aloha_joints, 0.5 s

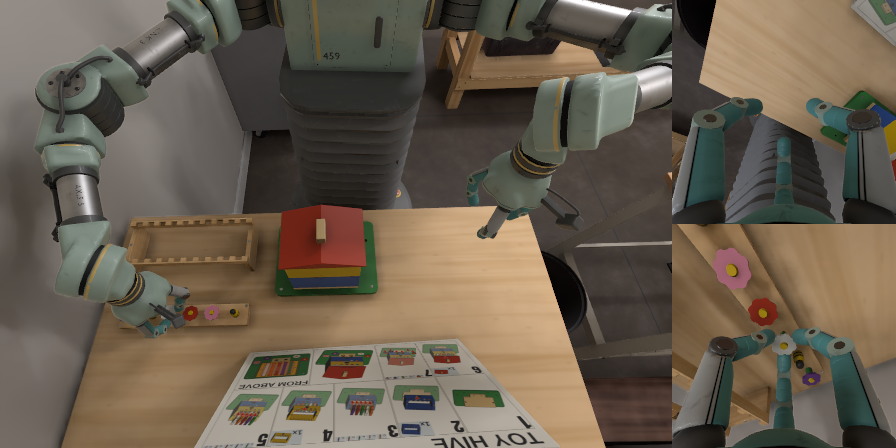R joints 91 39 -104 65 -114 92 -127, 614 -348 45, 3 -4 -100, 57 -82 5, 24, tips 0 -20 147, 17 10 147, -18 10 146. L joints 103 53 -91 115 -119 117 -1, 436 261 189, 0 1 -100, 92 -40 0, 57, tips 0 37 147, 31 -18 146, -32 -18 147. Torso joints 319. Base. Camera 734 23 705, -46 -6 -89, -7 100 -3
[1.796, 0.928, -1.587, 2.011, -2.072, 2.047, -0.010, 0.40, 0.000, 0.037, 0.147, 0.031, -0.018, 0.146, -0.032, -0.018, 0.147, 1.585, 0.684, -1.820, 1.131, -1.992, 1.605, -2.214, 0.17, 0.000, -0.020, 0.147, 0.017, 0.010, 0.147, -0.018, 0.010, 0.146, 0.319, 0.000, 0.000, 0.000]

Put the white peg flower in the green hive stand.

[1.796, 0.928, -1.587, 2.011, -2.072, 2.047, -0.011, 0.40, 0.000, 0.037, 0.147, 0.032, -0.018, 0.146, -0.032, -0.018, 0.147, 1.743, 0.792, -1.848, 1.657, -2.094, 1.724, -1.935, 0.07, 0.000, -0.017, 0.145, 0.013, 0.007, 0.145, -0.013, 0.008, 0.144, 0.319, 0.000, 0.000, 0.000]
